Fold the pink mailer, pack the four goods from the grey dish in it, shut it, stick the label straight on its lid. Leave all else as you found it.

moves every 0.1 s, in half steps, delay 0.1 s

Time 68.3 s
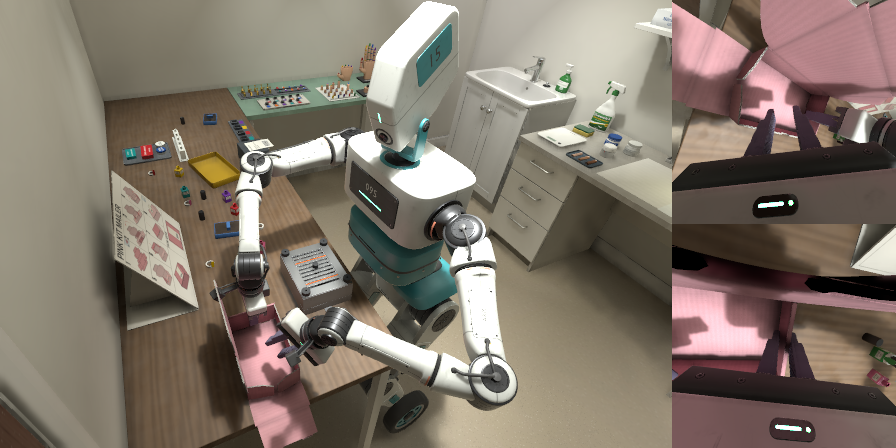C540 R451731420492598517460481590016e450646481 L471717389446578532433437540030e578667342

L495500521496528523497
L494500524496528523500
L493498524496528523497
L493498526496528523500
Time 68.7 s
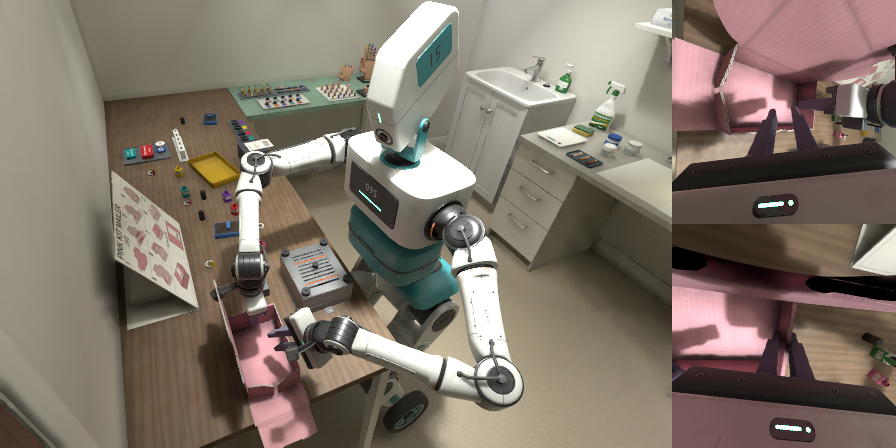C540 R451731420492598518460481590016e450646481 L470716395441569542456429555024e581669343

L493496531496528523497
L491496538496528523500
L489496543494530524497
L488494550495530526500
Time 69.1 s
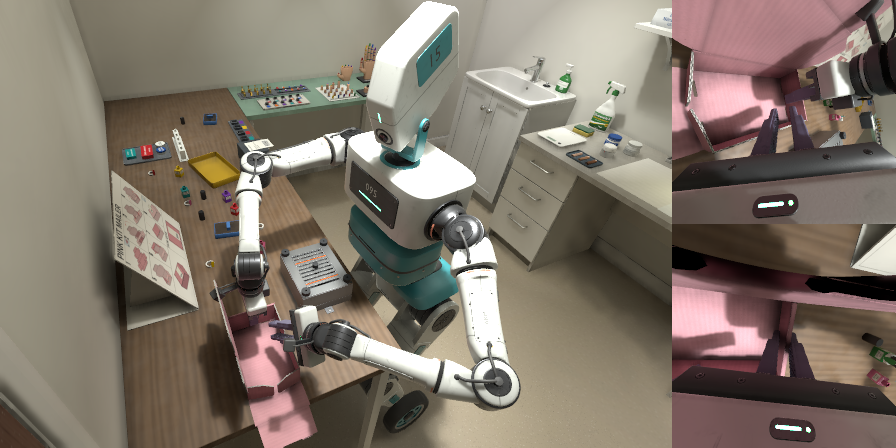C540 R451731420492598518460481590016e450646481 L469715402440560552482425564018e581672344

L486494557496528523497
L483496561497524519500
L481500561498518516497
L478508558498512512500
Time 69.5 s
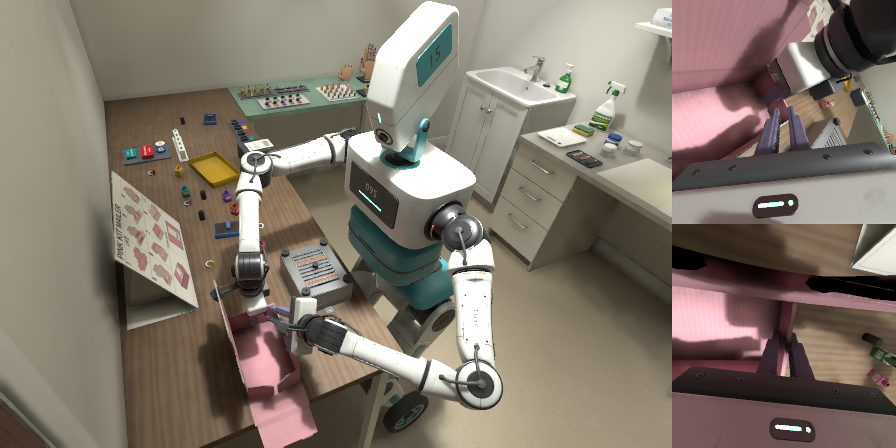C540 R451731420492598518460481590016e450646481 L465714415442552562507427568012e576678346

L478514552500504504497
R500516500 L485518534500500500500
R500518500 L493520516500500500497
L497526503
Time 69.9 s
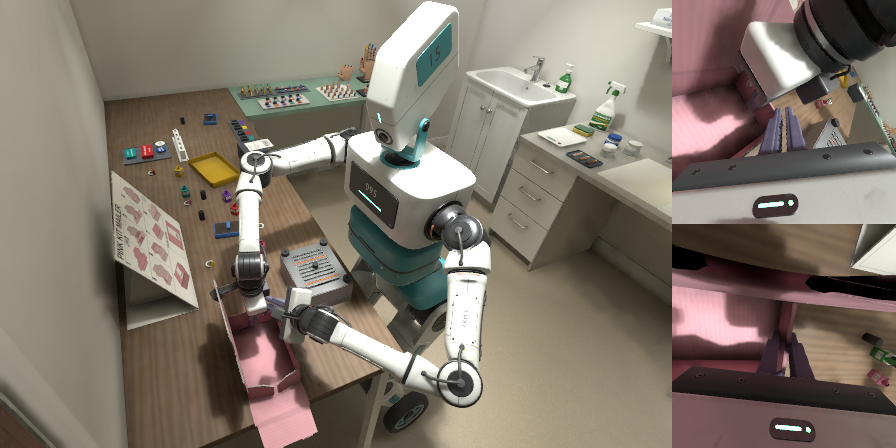C540 R451731420492598518460481590016e450646481 L462717425442551564512428568000e569682350

R500520500 L497532499
R500522500 L499544498
R500520500499500498506 L499552498
R500520500 L499554498
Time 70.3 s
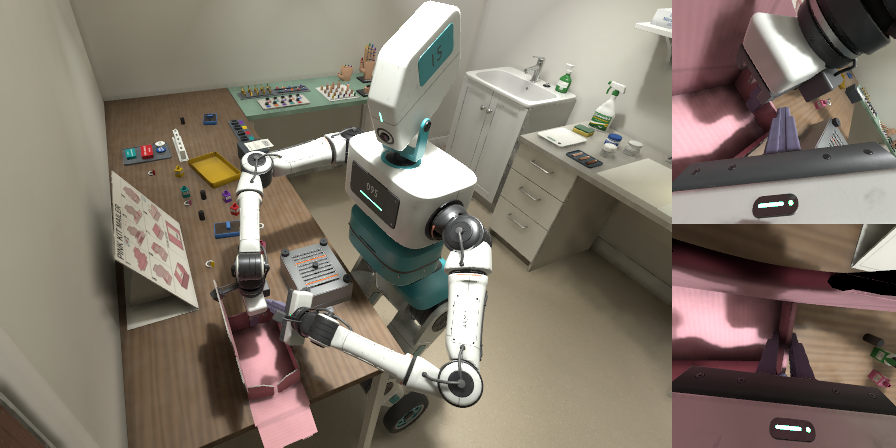C540 R451732420491598517460481590017e450646481 L462718425441547565515427566000e570684351

hold
hold
hold
hold
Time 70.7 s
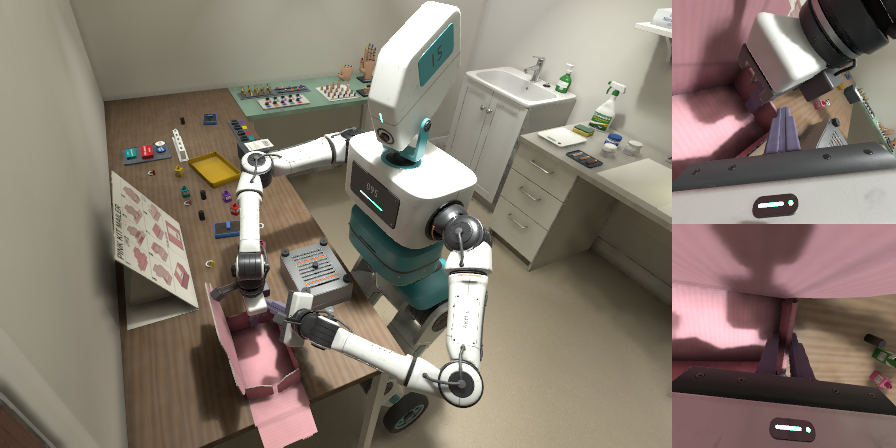C540 R451733421492598516460482590017e450647481 L462718425441546566515426566000e570685351

hold
L501556497
R500516500 L501562497
hold
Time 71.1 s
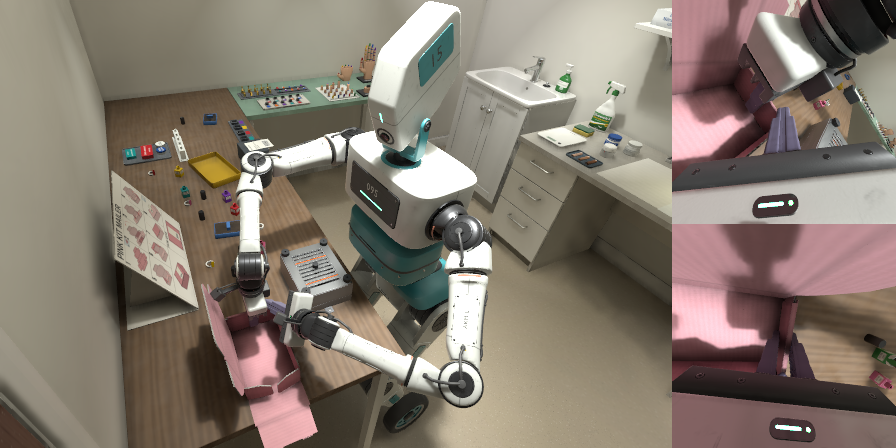C540 R451733421491598516460482590017e450647481 L462718425440546566516426565000e570685351

R500518500
hold
hold
hold
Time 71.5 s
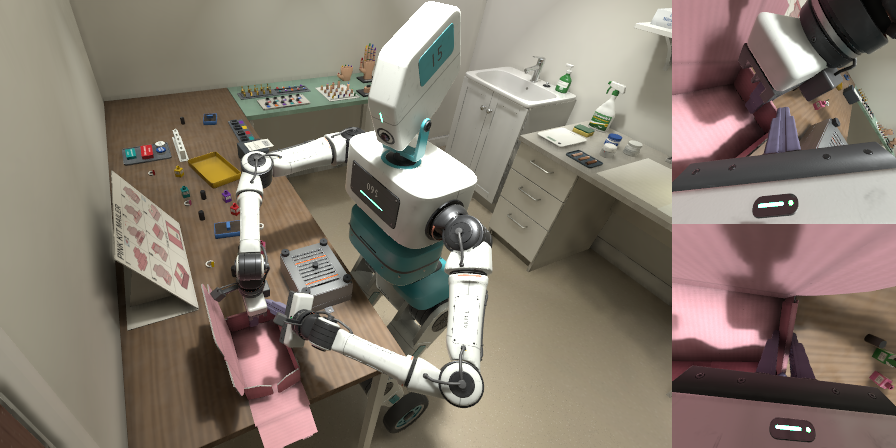C540 R451733421491598516460482590017e450647481 L462718425440545566516426565000e571685351

R500518500 L503564497
L504568494
R500520500 L506570493
L506572493
R500520500504500499506
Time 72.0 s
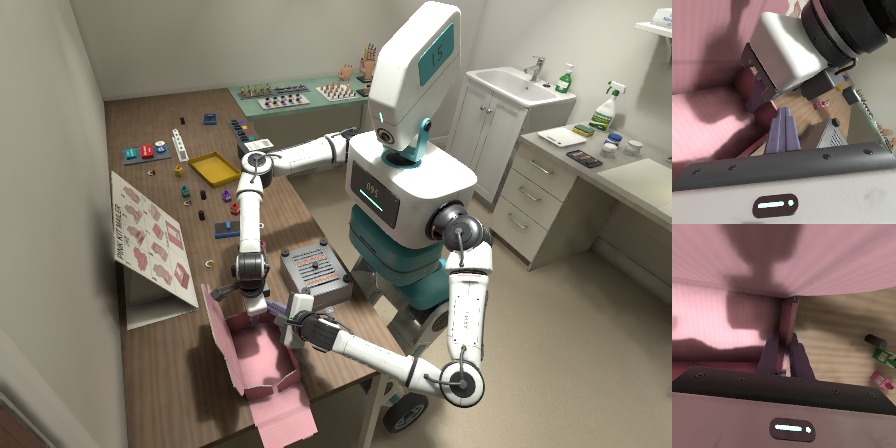C540 R451733421491598516460482590017e450647481 L462718425440544566516425565000e571686352

hold
hold
hold
R499518498501500497500
hold
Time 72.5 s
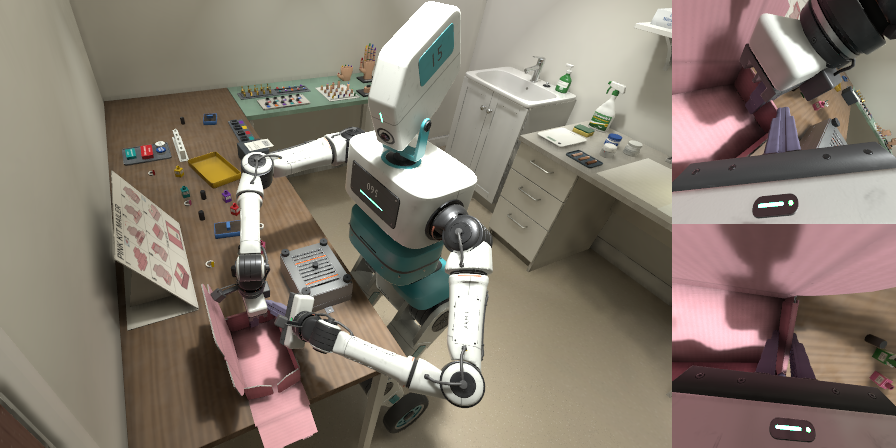C540 R451733421491598517460481590018e450647481 L462718425440544567517425564000e572686352

hold
R499514498502500499490 L505560496
R499512498 L503548497
R499510498 L501536497
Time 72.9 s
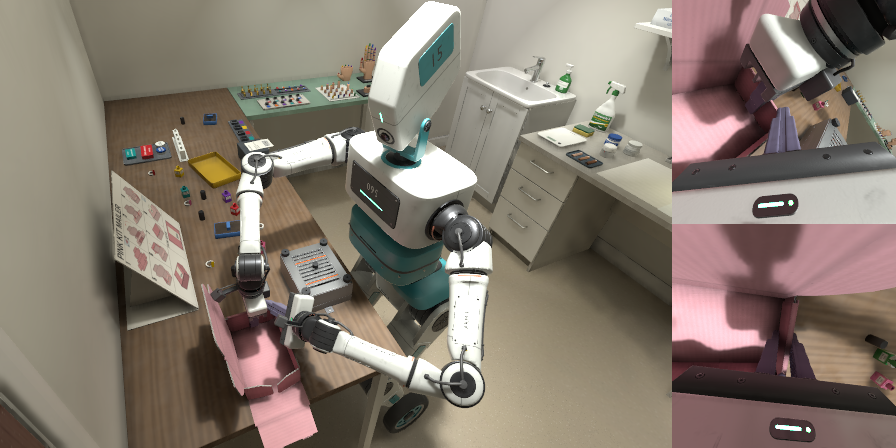C540 R451733421491598517460481590018e450647481 L462718425440544566516425564000e571686352

R499508498 L500524500
R499506498 L498514501
R497504499504500499500 L497504503
L497504503
